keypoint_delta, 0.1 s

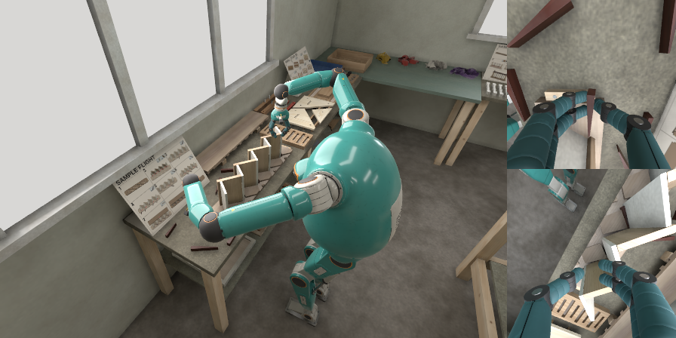R 126 824 1235, -1 100 -1, -100 -1 -5, 20, tips 0 -19 146, 12 18 146, -12 18 147. L -235 999 830, 7 99 9, -84 1 55, 3, tips 0 9 144, 12 -11 146, -12 -10 146. Base. Camera 1064, 0 65 76, 100 1 0

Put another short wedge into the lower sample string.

R500500500505500500496500499t500499500i500500500m500500500 L522496479505500497498500503t500478487i500519491m500517492 B500500500
